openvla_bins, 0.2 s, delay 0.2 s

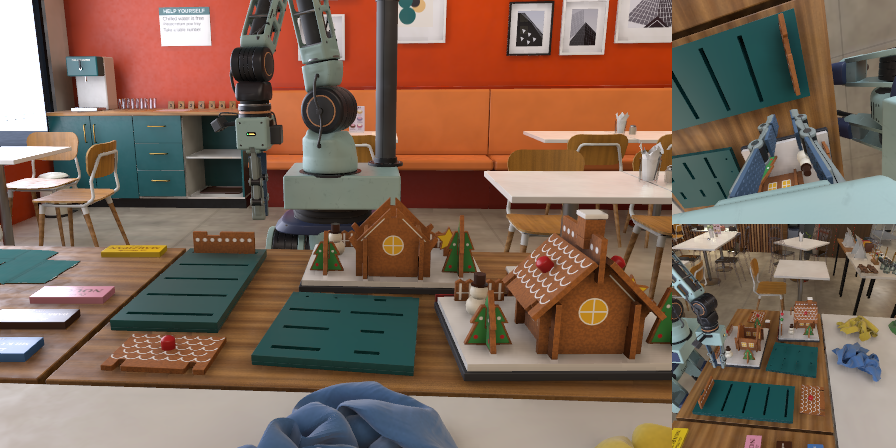R -154 -34 1214, 2 97 24, 7 -24 97, 25. Base. Camera 382, -1 -97 -24

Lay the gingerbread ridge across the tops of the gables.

105 132 142 128 128 128 45 128 128 128
